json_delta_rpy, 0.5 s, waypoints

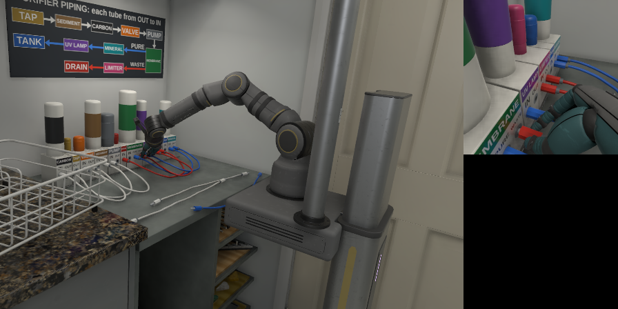R 676 -21 55, 66 10 -75, -2 -99 -14, 2, tips 12 29 104, 13 50 106, 6 38 53. Base. Camera -292 973 447, 49 -84 -26, -85 -52 9

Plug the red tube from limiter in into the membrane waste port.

{"arm": {"position": {"x": 15.2, "y": 9.4, "z": 2.5}, "rotation": {"roll": 0.2, "pitch": -0.7, "yaw": 1.0}, "grip": 0.00, "thumb": {"thumb_x": 5.9, "thumb_y": 33.1, "thumb_z": -18.4}, "index": {"index_x": 7.9, "index_y": -36.2, "index_z": -22.9}, "middle": {"middle_x": 0.0, "middle_y": 0.0, "middle_z": 0.1}}}
